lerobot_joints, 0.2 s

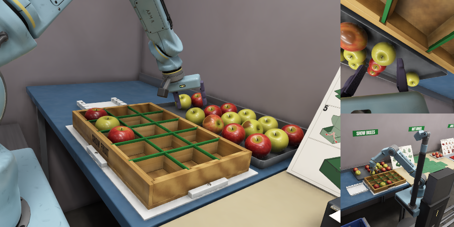R joints -35 47 -9 91 -22 32 -10, 625 260 76, 34 -7 -94, -63 73 -28, 72. Torso joints 485. Base. Camera 106 -357 299, 58 75 -30, 80 -59 8
{"j1.pos": -34.6, "j2.pos": 46.8, "j3.pos": -9.2, "j4.pos": 90.8, "j5.pos": -21.9, "j6.pos": 32.1, "j7.pos": -10.2, "grip.pos": 100, "t1.pos": 484.9, "forward.pos": 0.0, "left.pos": 0.0, "turn_left.pos": 0.0}

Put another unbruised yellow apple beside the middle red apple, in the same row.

{"j1.pos": -34.3, "j2.pos": 48.7, "j3.pos": -9.4, "j4.pos": 89.8, "j5.pos": -21.5, "j6.pos": 31.0, "j7.pos": -9.5, "grip.pos": 100, "t1.pos": 484.8, "forward.pos": 0.0, "left.pos": -0.1, "turn_left.pos": 0.0}
